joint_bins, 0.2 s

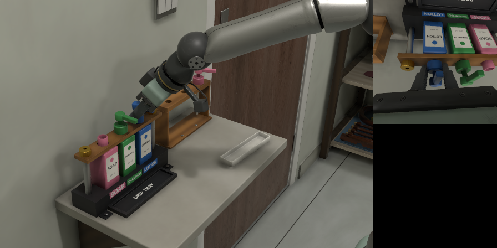R joints 33 20 54 102 -37 32 31, 631 116 157, 60 11 -79, -17 99 0, 29. Torso joints 380. Camera -46 937 742, 48 -72 -50, -83 -56 2

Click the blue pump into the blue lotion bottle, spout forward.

129 127 129 128 130 129 127 41 128
